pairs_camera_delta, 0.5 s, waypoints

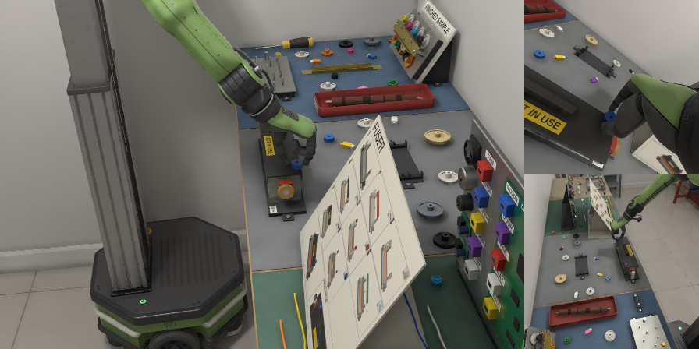R 74 -30 1439, 6 84 54, 100 -9 3, 14, tips 17 26 124, 15 65 125, 7 44 70, -10 41 62. Base. Camera 843, -6 -84 -53

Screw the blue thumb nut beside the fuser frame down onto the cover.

position x=+0 y=+0 z=+0 rotation rx=+0.0 ry=+0.0 rz=+0.1 grip=-12 thumb thumb_x=-15 thumb_y=+10 thumb_z=+0 index index_x=+16 index_y=-9 index_z=+0 middle middle_x=+0 middle_y=+0 middle_z=-1 ring ring_x=+0 ring_y=+0 ring_z=+0 | base forward=+0 left=+0 turn_left=+0.0
